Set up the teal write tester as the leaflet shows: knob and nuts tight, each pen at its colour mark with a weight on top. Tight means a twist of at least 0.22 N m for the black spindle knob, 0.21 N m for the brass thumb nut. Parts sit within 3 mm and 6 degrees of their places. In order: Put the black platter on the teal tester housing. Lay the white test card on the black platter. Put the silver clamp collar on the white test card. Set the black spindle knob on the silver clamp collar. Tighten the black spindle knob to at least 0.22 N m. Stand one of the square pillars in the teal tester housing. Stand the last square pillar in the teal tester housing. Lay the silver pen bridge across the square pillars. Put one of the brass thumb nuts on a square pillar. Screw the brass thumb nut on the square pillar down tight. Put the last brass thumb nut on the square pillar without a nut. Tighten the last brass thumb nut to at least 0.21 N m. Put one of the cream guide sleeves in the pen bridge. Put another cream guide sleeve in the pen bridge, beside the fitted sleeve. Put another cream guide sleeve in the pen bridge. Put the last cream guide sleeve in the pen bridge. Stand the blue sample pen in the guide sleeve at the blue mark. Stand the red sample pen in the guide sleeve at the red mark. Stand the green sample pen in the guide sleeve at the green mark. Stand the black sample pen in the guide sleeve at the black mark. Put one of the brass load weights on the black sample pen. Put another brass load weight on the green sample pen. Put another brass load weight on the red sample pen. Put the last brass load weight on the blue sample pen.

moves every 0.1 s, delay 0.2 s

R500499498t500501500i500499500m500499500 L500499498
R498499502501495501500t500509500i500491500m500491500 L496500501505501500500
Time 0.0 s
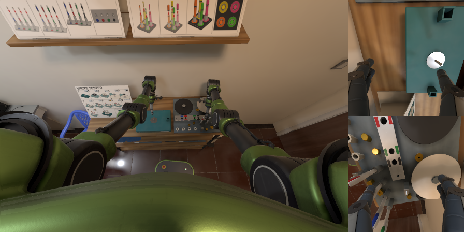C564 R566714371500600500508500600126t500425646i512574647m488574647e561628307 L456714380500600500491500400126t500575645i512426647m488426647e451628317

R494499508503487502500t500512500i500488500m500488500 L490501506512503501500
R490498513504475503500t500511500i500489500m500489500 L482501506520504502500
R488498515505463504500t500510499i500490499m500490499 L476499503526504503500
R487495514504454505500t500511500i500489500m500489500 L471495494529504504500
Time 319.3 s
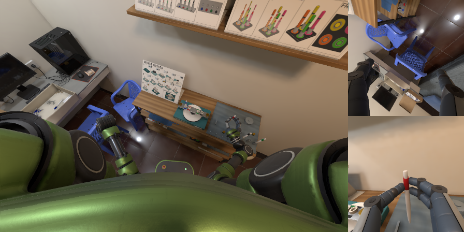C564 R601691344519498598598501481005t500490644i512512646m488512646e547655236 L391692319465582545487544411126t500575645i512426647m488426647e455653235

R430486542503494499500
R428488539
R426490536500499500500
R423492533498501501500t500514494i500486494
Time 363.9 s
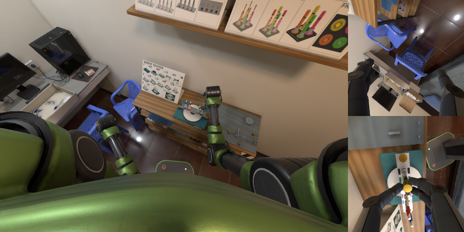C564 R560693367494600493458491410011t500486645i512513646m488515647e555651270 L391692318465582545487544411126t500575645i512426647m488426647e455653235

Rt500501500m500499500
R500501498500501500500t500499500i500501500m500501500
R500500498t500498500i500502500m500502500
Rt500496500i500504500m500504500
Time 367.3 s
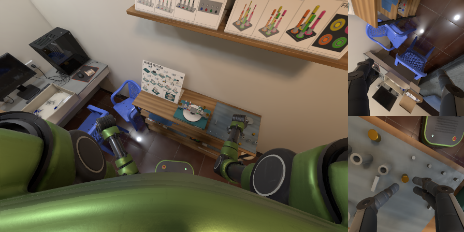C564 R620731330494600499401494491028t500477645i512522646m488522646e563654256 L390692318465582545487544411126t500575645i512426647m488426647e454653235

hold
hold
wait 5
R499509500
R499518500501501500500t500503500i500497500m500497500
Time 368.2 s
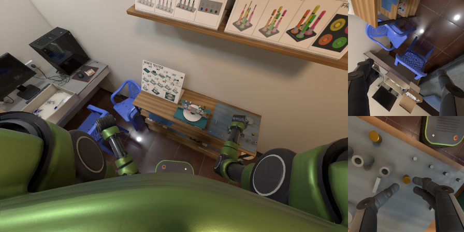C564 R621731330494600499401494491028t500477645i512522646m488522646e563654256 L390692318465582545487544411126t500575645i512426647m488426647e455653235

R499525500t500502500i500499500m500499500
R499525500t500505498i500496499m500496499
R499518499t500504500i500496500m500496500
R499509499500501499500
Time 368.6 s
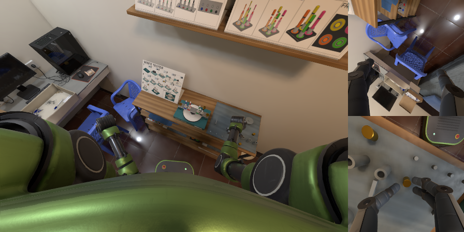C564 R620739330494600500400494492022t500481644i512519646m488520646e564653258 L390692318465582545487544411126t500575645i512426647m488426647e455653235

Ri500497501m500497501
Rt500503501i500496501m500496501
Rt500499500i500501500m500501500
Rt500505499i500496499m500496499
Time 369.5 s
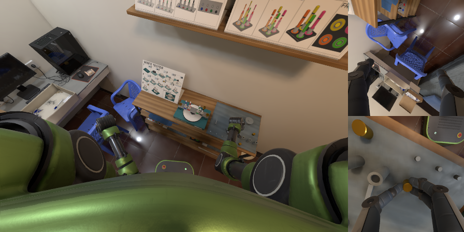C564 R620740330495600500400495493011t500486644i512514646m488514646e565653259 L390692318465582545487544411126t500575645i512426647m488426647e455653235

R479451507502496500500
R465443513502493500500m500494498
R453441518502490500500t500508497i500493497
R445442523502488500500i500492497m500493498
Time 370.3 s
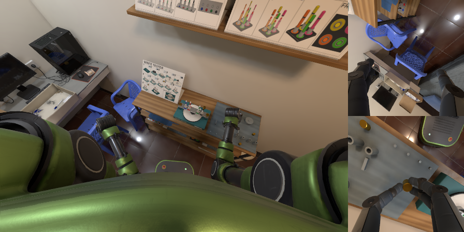C564 R597707341496600503403497475010t500486645i512514646m488513646e558655252 L391692318465582545487544411126t500575645i512426647m488426647e455653235

R436453534500486502500t500507497i500494498m500495498
R435457538499486502500
R434463542498486502500
R436472545497487502500
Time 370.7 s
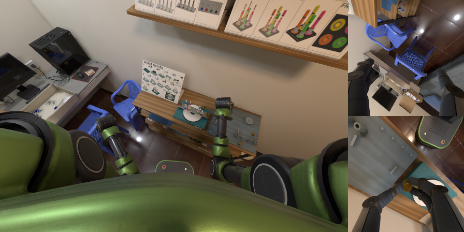C564 R576692352494600503409496460010t500487645i512514646m488513646e556654259 L391692318465582545487544411126t500575645i512426647m488426647e455653235

R439484547497488502500
R448496543496490502500
R460508536496492502500i500492497m500494498
R475512524
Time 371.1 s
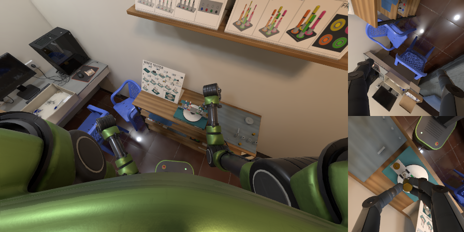C564 R557685365493600499415493448010t500487645i512514646m488514646e552649276 L391692318465582545487544411126t500575645i512426647m488426647e455653235

R487509512
hold
R499500500
hold
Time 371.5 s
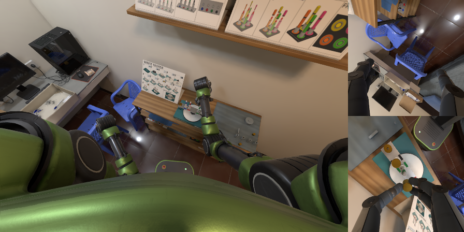C564 R549689373492600495418490444010t500487645i512514646m488513646e550646282 L391692318465582545487544411126t500575645i512426647m488426647e455653234

hold
hold
hold
hold
hold
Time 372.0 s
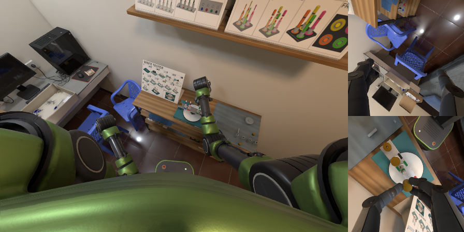C564 R549689374491600495418490444010t500487645i512514646m488513646e550646282 L391692318465582545487544411126t500575645i512426647m488426647e455653235

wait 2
R503502495500500499500
R506505492499500498500
R509507489499500497500
R509507489499500497500
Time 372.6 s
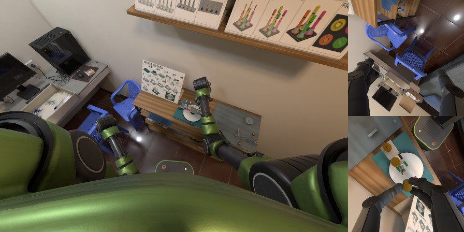C564 R549689373492600495418491444010t500487645i512514646m488513646e550647281 L391692318465582545487544411126t500575645i512426647m488426647e455653235

R507506491
R504505495
R501505498
R500505499
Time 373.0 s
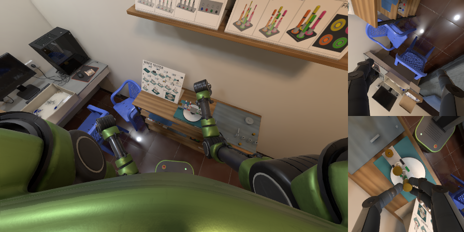C564 R552692370495600494417492444010t500486645i512514646m488513646e551648279 L391692318465582545487544411126t500575645i512426647m488426647e455653235

R500504499
hold
hold
hold
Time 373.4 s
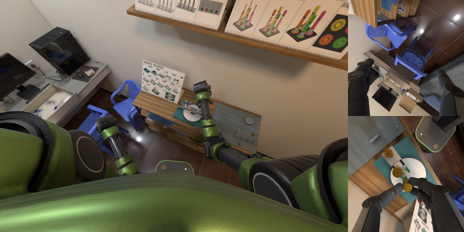C564 R552694370495600494417492444010t500486645i512514646m488513646e551648278 L391692318465582545487544411126t500575645i512426647m488426647e455653235

R500501499
R500503499t500506498i500494498m500495499
Rt500502499i500498499m500498499
R500501499500501500500t500499500i500501500m500501500
Rt500498500i500502500m500502500
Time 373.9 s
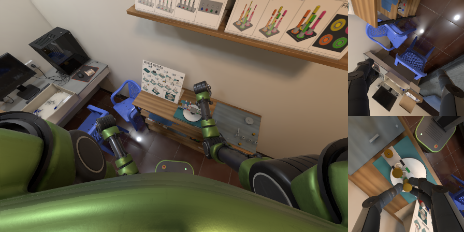C564 R552694370495600494417492444011t500486645i512514646m488514646e551648278 L391692318465582545487544411126t500575645i512426647m488426647e455653235

R501500499t500497500i500503500m500504500
Rt500496500i500504500m500505500
Rt500491500i500508500m500508500
hold
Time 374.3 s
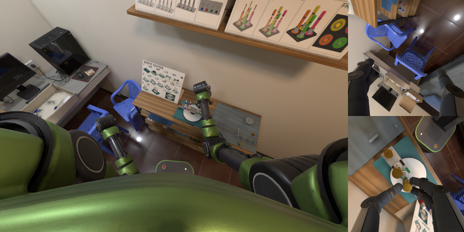C564 R552694370495600494417492445019t500482645i512518646m488518646e551648279 L391692318465582545487544411126t500575645i512426647m488426647e455653235

hold
hold
Rt500499501
R500498499
R500488499
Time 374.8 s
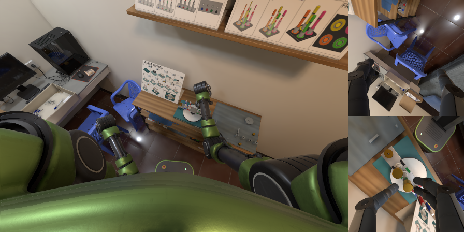C564 R552694370495600494417492445032t500475645i512524646m488523646e551648279 L391692318465582545487544411126t500575645i512426647m488426647e455653235

R502478497501501500500
R511472490501504500500t500504499i500497500m500497500
R523475481501509499500t500502500i500498500m500498500
R538487470500515500500t500505498i500497499m500497499
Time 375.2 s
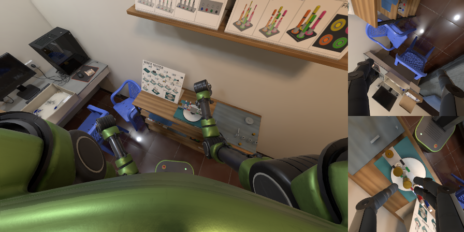C564 R554688368495600495416493447029t500476645i512523646m488522646e551648278 L391692318465582545487544411126t500575645i512426647m488426647e455653235

R549500461500520500500t500500501i500499500m500500501
R556514456500523500500t500499500m500501500
R558523454500524500500
R558529454499524500500
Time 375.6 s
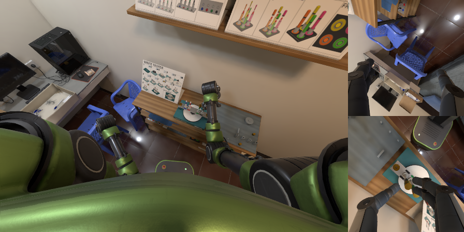C564 R567687358494600496407493464027t500478645i512521646m488522647e555651270 L391692318465582545487544411126t500575645i512426647m488426647e455653235

R557532455499524499500
R556534455499525499500
R556535455500525499500
R556535455500525499500
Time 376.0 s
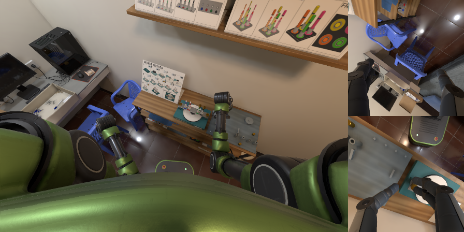C564 R586698344493600498401493492028t500477645i512521646m488522646e558654259 L391692318465582545487544411126t500575645i512426647m488426647e455653235

R556535455500524499500
R556535455500524498500
R555536455500524498500
R555536455500524498500
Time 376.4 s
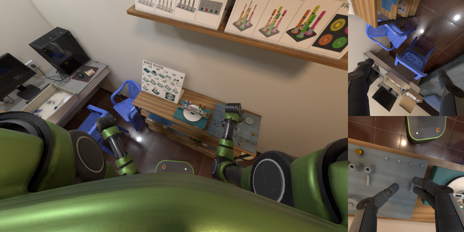C564 R605710329493600500402493520028t500477645i512521646m488522646e559655253 L391692318465582545487544411126t500575645i512426647m488426647e455653235

R555535456500524499500
R555535456500524499500
R553534458500524498500
R545529465500520498500
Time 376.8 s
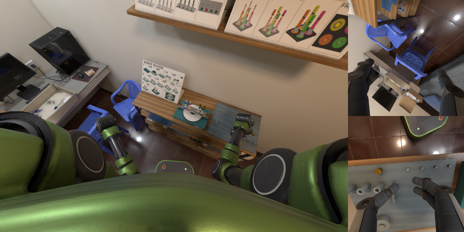C564 R626723313494600502413493550028t500477645i512521646m488522646e562654252 L391692318465582545487544411126t500575645i512426647m488426647e455653235

R534523473500515498500
R521513485500509499500
R509506492
R503501497
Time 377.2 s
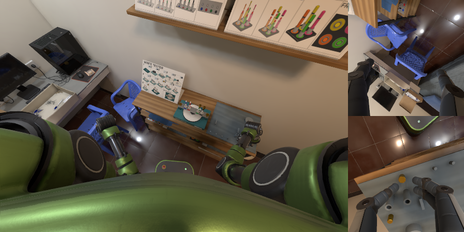C564 R636731304495600503423494563028t500477645i512521646m488522646e566654254 L390692318465582545487544411126t500575645i512426647m488426647e454653235

hold
hold
hold
hold
hold
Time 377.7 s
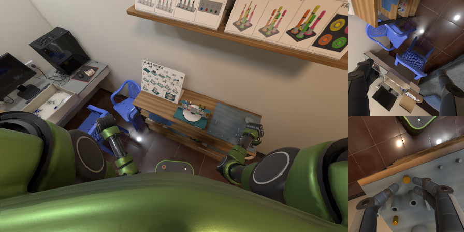C564 R637731304495600503423495564028t500477645i512521646m488522646e567654254 L390692318465582545487544411126t500575645i512426647m488426647e455653235

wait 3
R499508500501501499500
R498517500t500504500i500497500m500496500
R498524500t500502500i500499500m500499500
R498525500t500506498i500496499m500496499
R499518499500501500500t500504500i500496500m500496500
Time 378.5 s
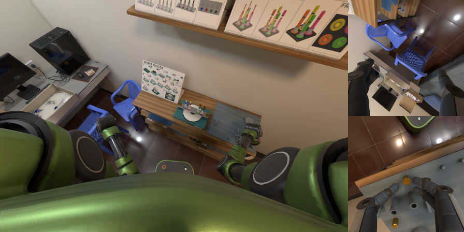C564 R637737305496600503424495565024t500479645i512520646m488521646e568653255 L390692318465582545487544411126t500575645i512426647m488426647e455653235

R499509499
Rt500502502i500497501m500497501
R499500499501501500500t500503500i500496500m500496500
Rt500502500i500499500m500499500
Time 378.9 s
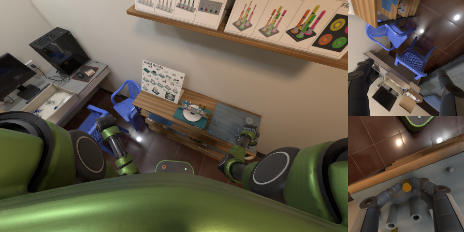C564 R637740304496600503424495565017t500483645i512516646m488517646e569653256 L390692318465582545487544411126t500575645i512426647m488426647e454653235

Rt500507497i500494498m500494498
R500499499500500500500t500511495i500491497m500491497
Rt500512495i500490497m500490497
R500492499i500492497
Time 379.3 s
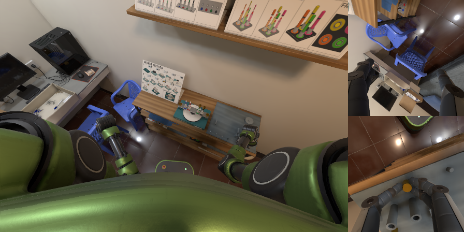C564 R637740304496600504425494566010t500486644i512513646m488514646e569653256 L390692318465582545487544411126t500575645i512426647m488426647e455653235

R499481500
R491467505501496500500m500491496
R479456514501490499500
R464451525502483499500
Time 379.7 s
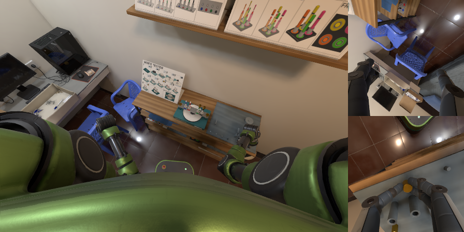C564 R636735305496600504424494565009t500487644i512512646m488514646e567654255 L390692318465582545487544411126t500575645i512426647m488426647e454653235

R453450534503477499500
R446453540504474499500
R442456544504472499500
R441459545503472500500
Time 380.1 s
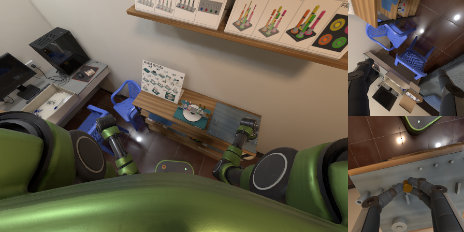C564 R623719315497600506411494546009t500487644i512512646m488514646e560655249 L391692318465582545487544411126t500575645i512426647m488426647e455653235

R440460546503472500500
R440461546502472500500
R439462547502472500500
R439462547502473500500
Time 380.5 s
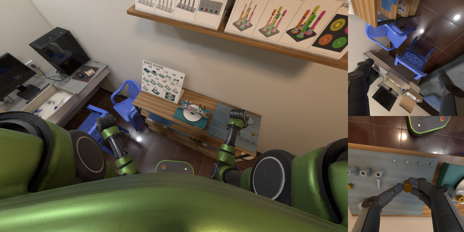C564 R603706331496600508401495515009t500487644i512512646m488514646e557655249 L391692318465582545487544411126t500575645i512426647m488426647e455653235

R439463547502473501500
R438464547502474501500
R437465547501474500500
R436468547500474500500
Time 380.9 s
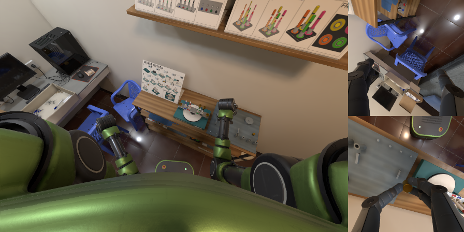C564 R580692349494599508402495480009t500487644i512512646m488514646e557654256 L391692318465582545487544411126t500575645i512426647m488426647e455653235

R434472547499474500500
R432479546498474501500
R430488545497474501500
R429497543496474500500
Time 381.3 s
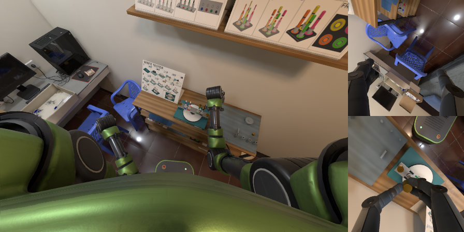C564 R558684365492600504412495452009t500487644i512512646m488514646e554651269 L391692318465582545487544411126t500575645i512426647m488426647e455653235

R430505541496475500500
R437511536495477500500
R450514528496482500500
R466513518497487500500
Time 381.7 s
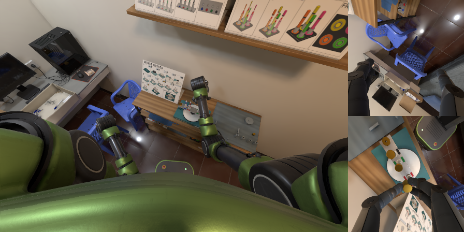C564 R536686378493600495429492430009t500487644i512512646m488514646e547645284 L391692318465582545487544411126t500575645i512426647m488426647e455653235

hold
R494503502t500509497m500490496
hold
hold
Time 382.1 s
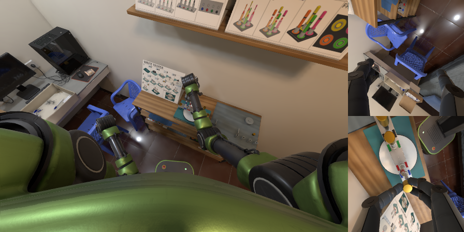C564 R530689381494600493435490424009t500487644i512512646m488514646e543642289 L391692318465582545487544411126t500575645i512426647m488426647e455653234

hold
hold
hold
hold
hold
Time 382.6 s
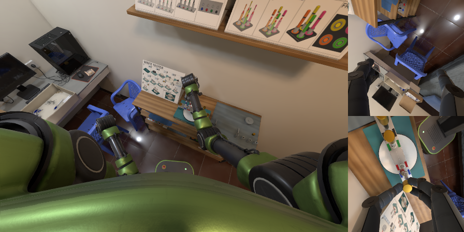C564 R529689381493600493435490424009t500486644i512512646m488514646e543642289 L391692318465582545487544411126t500575645i512426647m488426647e455653235

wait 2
R505502497500500501500
R510505495
R514507493500500502500
R514507493
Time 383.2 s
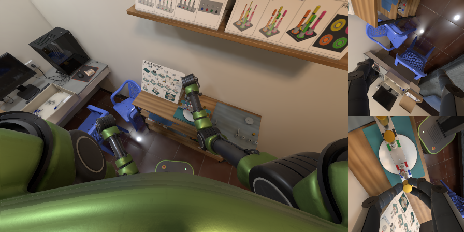C564 R531689381493599493435490424009t500486644i512512646m488514646e544642288 L391692318465582545487544411126t500575645i512426647m488426647e455653235

R510505494
R505504496
R502505498
R501506499
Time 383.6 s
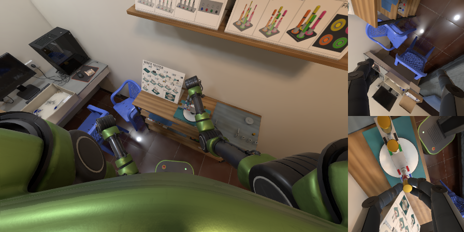C564 R534692379491599493436489424009t500486644i512512646m488514646e546644286 L391692318465582545487544411126t500575645i512426647m488426647e455653235

R501505499
hold
hold
hold
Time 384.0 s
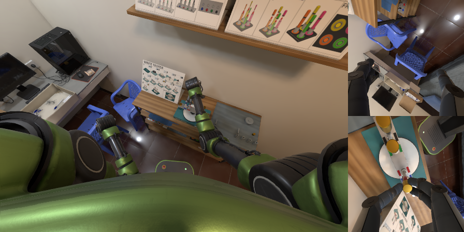C564 R534694379492599493436489424009t500486644i512512646m488514646e546644286 L391692318465582545487544411126t500575645i512426647m488426647e455653235

R500501499
R500503499t500506498i500495498m500493497
R500503499500501500500t500502499i500498499m500498499
Rt500499500i500501500m500501500
Rt500498500i500502500m500502500
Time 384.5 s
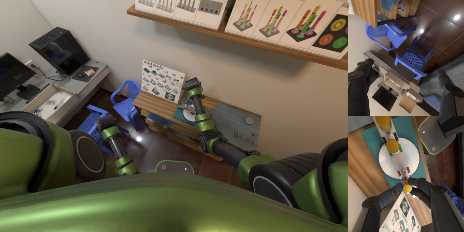C564 R534694379492599493435489425010t500486645i512512646m488514646e546644286 L391692318465582545487544411126t500575645i512426647m488426647e455653235

Rt500497500i500504500m500503500
Rt500496500i500505500m500504500
Rt500492500i500509500m500508500
Rt500493501i500508501m500506501
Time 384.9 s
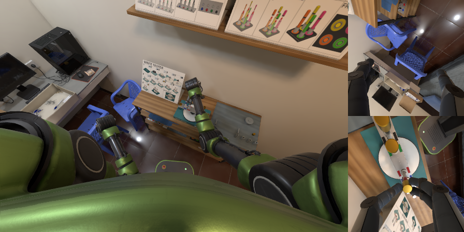C564 R534695379492599493435489425018t500482645i512516646m488518646e546644286 L391692318465582545487544411126t500575645i512426647m488426647e455653235

hold
hold
Rt500499500m500501500
R501497499t500499500
